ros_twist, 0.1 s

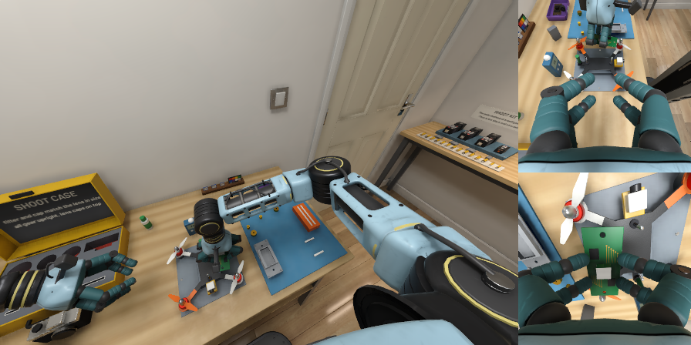R 400 -28 878, 1 -1 -100, 24 97 0, 31, tips 19 -25 109, 19 22 110, -19 23 109, -19 -24 110. L 394 193 989, -2 -78 -62, -100 2 0, 26, tips 19 21 131, 19 -21 131, -19 -21 131, -19 21 131. Base. Camera 130 -34 1456, 67 -32 -67, -42 -91 0

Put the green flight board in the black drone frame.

right_twist: {linear: {x: 0.017, y: 0.132, z: -0.021}, angular: {x: 0.01, y: 0.07, z: 0.47}}
right_gripper: {position: 0.016}
right_thumb: {thumb_x: 0.000, thumb_y: 0.000, thumb_z: 0.000}
right_index: {index_x: 0.000, index_y: 0.000, index_z: 0.000}
right_middle: {middle_x: 0.000, middle_y: 0.000, middle_z: 0.000}
right_ring: {ring_x: 0.000, ring_y: 0.000, ring_z: 0.000}
left_twist: {linear: {x: 0.000, y: 0.000, z: 0.000}, angular: {x: 0.00, y: 0.00, z: 0.00}}
left_gripper: {position: 0.025}
left_thumb: {thumb_x: 0.000, thumb_y: 0.000, thumb_z: 0.000}
left_index: {index_x: 0.000, index_y: 0.000, index_z: 0.000}
left_middle: {middle_x: 0.000, middle_y: 0.000, middle_z: 0.000}
left_ring: {ring_x: 0.000, ring_y: 0.000, ring_z: 0.000}
cmd_vel: {linear: {x: 0.000, y: 0.000}, angular: {z: 0.00}}
